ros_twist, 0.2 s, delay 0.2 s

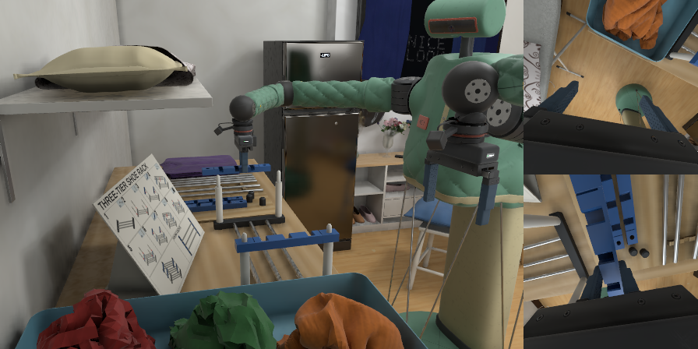R 722 -243 167, 0 0 -100, -7 -100 0, 29. L 529 562 305, 0 0 -100, 13 -99 0, 110. Base. Camera 1060 1151 590, -27 -92 -30, -96 28 -1

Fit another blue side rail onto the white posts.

right_twist: {linear: {x: -0.083, y: 0.146, z: 0.091}, angular: {x: -0.01, y: 0.00, z: 0.02}}
right_gripper: {position: 0.000}
left_twist: {linear: {x: 0.000, y: 0.000, z: 0.000}, angular: {x: 0.00, y: 0.00, z: 0.00}}
left_gripper: {position: 0.110}
cmd_vel: {linear: {x: 0.000, y: 0.000}, angular: {z: 0.00}}
